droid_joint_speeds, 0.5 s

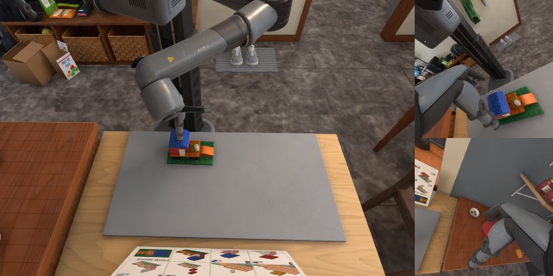R joints 97 40 -50 89 -112 102 -117, 526 43 476, 0 0 -100, 100 0 0, 96, tips 17 -13 122, 29 106 123, 6 107 125, -18 107 121. L joints 36 87 -41 111 122 -98 -112, 402 343 182, 1 1 -100, 82 57 2, 67, tips 17 10 123, 29 -102 125, 6 -44 71, -13 -40 64. Torso joints 753. Base. Camera 768 633 743, -51 -27 -81, -45 89 -2

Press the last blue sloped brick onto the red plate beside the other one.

[0.00, 0.00, 0.00, 0.01, 0.00, 0.00, 0.00, 0.00, 0.000, 0.000, 0.000, 0.000, 0.000, 0.000, 0.000, 0.000, 0.000, 0.000, 0.000, 0.000, 0.02, 0.03, 0.03, 0.01, 0.04, -0.03, 0.02, 0.26, 0.000, 0.000, 0.000, 0.000, 0.000, 0.000, 0.000, 0.000, 0.002, 0.000, 0.000, 0.002, 0.000, 0.000, 0.000, 0.000]
